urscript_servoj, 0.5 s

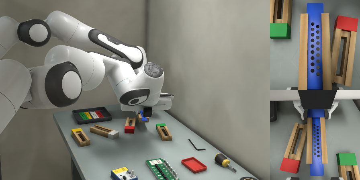R joints 45 60 -15 59 56 41 109, 734 180 101, 16 61 -78, 96 -26 0, 40. L joints -10 47 10 78 21 65 63, 772 312 62, -10 -44 -89, -97 25 -1, 40. Camera 200 -1006 596, 36 88 -30, 93 -38 1
servoj([0.7801, 1.0395, -0.2602, 1.0237, 0.9775, 0.7231, 1.9059]) # right
rq_move(127) # right
servoj([-0.1659, 0.8168, 0.1803, 1.3600, 0.3581, 1.1292, 1.0979]) # left
rq_move(128) # left

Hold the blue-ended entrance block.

servoj([0.7664, 1.0676, -0.2553, 0.9828, 0.9723, 0.7505, 1.9165]) # right
servoj([-0.1615, 0.8109, 0.1809, 1.3720, 0.3587, 1.1271, 1.1036]) # left
rq_move(159) # left
